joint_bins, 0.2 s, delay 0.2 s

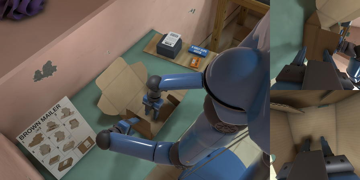R joints -28 14 64 12 -73 -67, 454 35 17, 0 23 -97, 100 3 0, 40. L joints 18 8 77 45 -100 -17, 454 173 107, 0 -74 -67, -1 -67 74, 60. Torso joints 814. Base. Camera 23 555 1195, 41 -41 -81, -80 -60 -10

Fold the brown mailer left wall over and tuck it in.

128 128 128 128 128 128 108 128 128 128 128 128 128 162 128 128 128 128
